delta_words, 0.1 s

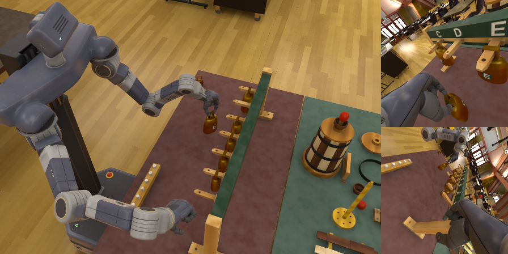R -20 951 440, 32 94 -11, 33 0 95, 18, tips 15 24 125, 15 70 125, 6 43 74, -10 40 66, -22 39 60. L 101 1062 1040, 9 99 -10, -75 0 -67, 13, tips 15 -26 124, 15 -65 125, 7 -44 63, -10 -41 57, -22 -41 52. Base. Camera 1256, 0 75 66, 100 0 0

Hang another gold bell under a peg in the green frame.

R right 0 close 1t501499500i500500500m500501500r500500499l500500499 L right 27 up 21 away 7 ccw 10 close 13t501484496i502515496m500500500r499499499l500499499 B500500500
